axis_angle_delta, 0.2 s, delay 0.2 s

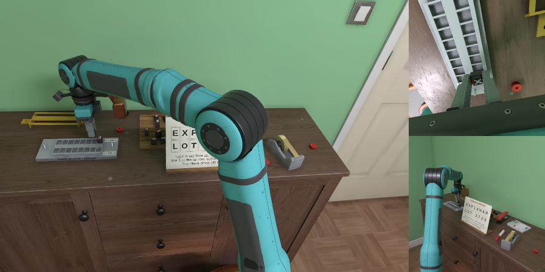R 544 584 71, -4 -5 -100, 99 11 -5, 21. Camera -249 284 745, 76 -9 -64, -4 -99 9

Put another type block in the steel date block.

position: 0.0 -0.1 -0.6; rotation: 0.84 0.19 0.51 0.1; gripper: 0.0
